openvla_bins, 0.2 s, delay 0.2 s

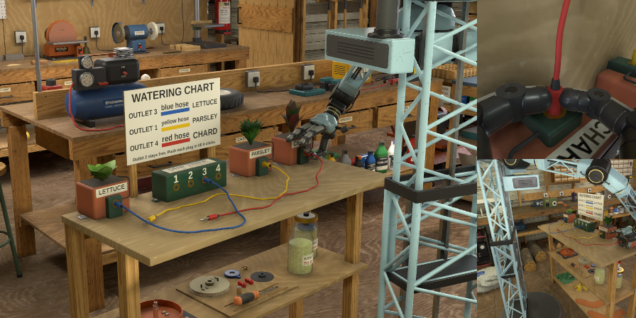R 262 -18 2649, -51 82 -27, -53 -54 -66, 5, tips 0 -17 157, 30 94 177, 0 12 159, -30 99 175. Base. Camera 735, 0 -96 -27

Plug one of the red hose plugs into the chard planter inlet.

128 128 128 128 128 128 0 128 128 128 128 128 128 128 128 128 128 128 128 128 128 128
